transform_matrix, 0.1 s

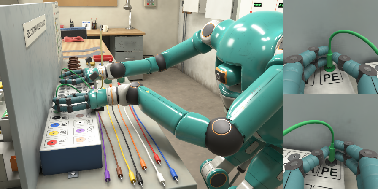R 745 -260 877, 99 12 -9, 13 -99 11, 4, tips 0 -9 144, 12 12 145, -12 12 146. L 742 50 899, 99 -11 -8, -11 -99 -7, 4, tips 0 9 144, 12 -11 146, -12 -12 146. Base. Camera 667 805 1189, -22 -91 -34, -97 23 1
right matrix: 0.080 0.132 0.988 0.745 0.120 -0.985 0.122 -0.260 0.990 0.109 -0.095 0.877; gripper: 0.004; thumb: 0.000 -0.009 0.144; index: 0.012 0.012 0.145; middle: -0.012 0.012 0.146
left matrix: 0.075 -0.114 0.991 0.742 -0.082 -0.991 -0.108 0.050 0.994 -0.073 -0.083 0.899; gripper: 0.004; thumb: 0.000 0.009 0.144; index: 0.012 -0.011 0.146; middle: -0.012 -0.012 0.146
base: 0.000 0.000 0.000

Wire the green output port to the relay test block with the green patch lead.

right matrix: 0.080 0.132 0.988 0.745 0.120 -0.985 0.122 -0.260 0.990 0.109 -0.095 0.867; gripper: 0.000; thumb: 0.000 0.020 0.126; index: 0.012 -0.014 0.133; middle: -0.012 -0.014 0.133
left matrix: 0.079 -0.115 0.990 0.742 -0.081 -0.991 -0.109 0.049 0.994 -0.072 -0.087 0.890; gripper: 0.000; thumb: 0.000 -0.019 0.125; index: 0.012 0.015 0.133; middle: -0.012 0.014 0.132
